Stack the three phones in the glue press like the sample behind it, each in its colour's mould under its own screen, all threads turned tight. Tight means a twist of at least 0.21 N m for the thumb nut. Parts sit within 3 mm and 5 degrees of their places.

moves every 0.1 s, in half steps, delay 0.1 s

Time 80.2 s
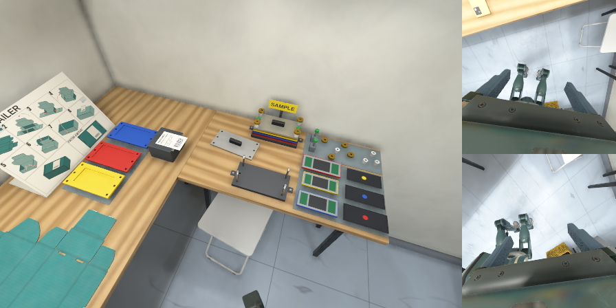C551 R521625240500600500571500570110e584596207 L434621202499600500571501570110e442591131

hold
R500496500 L500496500
R500486500e500486500 L500486500e500486500
R500472500e500470500 L500472500e500470500
R500460500e500458500 L500458500e500458500
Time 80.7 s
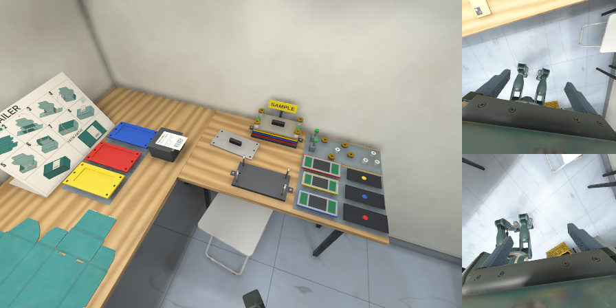C551 R521623240500600500571500570110e584595207 L434619202500600500571501570110e442591132

R500450500e498454499 L500450500e501458503
R500446500e496452498 L500448500e502458505
R500452500e498456499 L500452500e501458503
R500458500e500458500 L500458500e500458500
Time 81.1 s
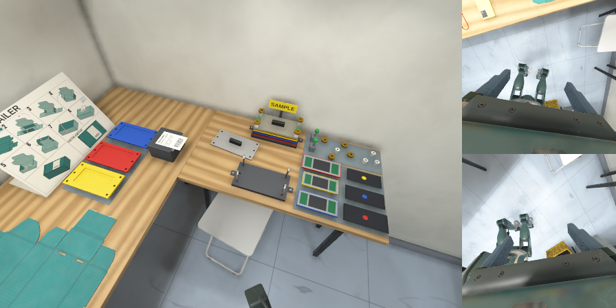C551 R521613240500600500571500570110e583586207 L434610202500600500571500570110e442582132

R500460500e502458501 L500458500e500458500
R500460500e500458500 L500458500e500458500
R500456500e500458500 L500456500e500458500
R500458500e500458500 L500458500e500458500
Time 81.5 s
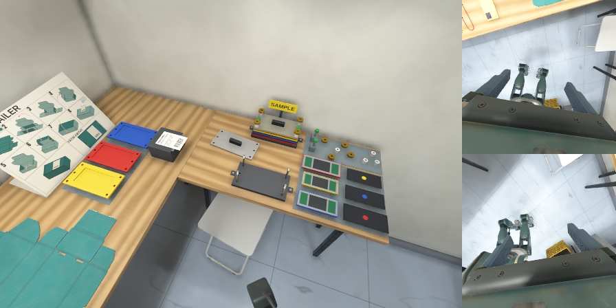C551 R521603240500600500571500570110e583577207 L434599202500600500571501570110e443573132

R500460500e500458500 L500460500e500458500
R500460500e500460500 L500460500e500458500
R500458500e500460500 L500460500e500458500
R500464500e502462501 L500464500e499456497
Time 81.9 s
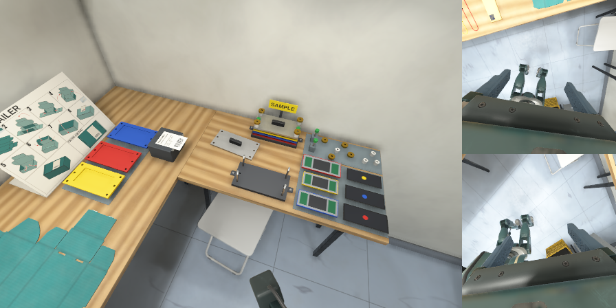C551 R521594240500600500571500570110e583568207 L434591202500600500571501570110e443564132

R500476500e505468503 L500476500e497458494
L500490500
hold
hold
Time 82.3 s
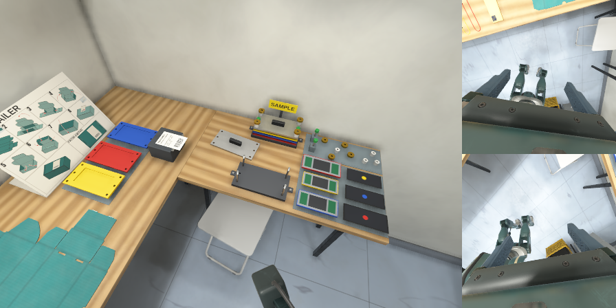C551 R521590240500600500571500570110e584562207 L434587202499600500571500570110e442557131

hold
hold
hold
R504500502500502500500
R510502507499508502500
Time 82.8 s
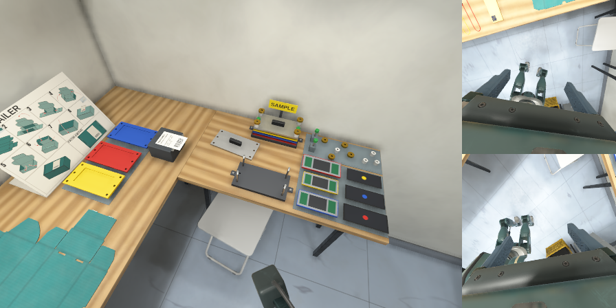C551 R521590240500600500571500570110e584562207 L434587202500600500571500570110e442557131

R519504515499514506500
R529506522500522509500
R540510527497528510500
R546514533496534512500
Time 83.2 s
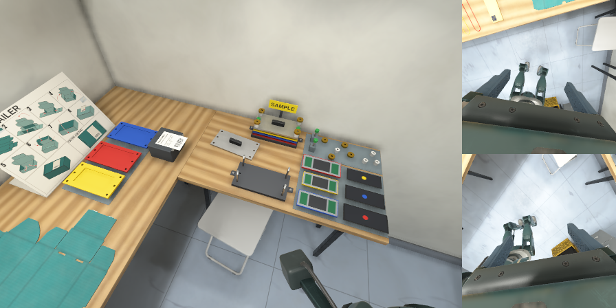C551 R525591243496600499578503563110e587564207 L434587202500600500571500570110e442557131

R553522537495540513500e541536499
R558532541493544514500
R559542542487548516500
R556554545485550517500
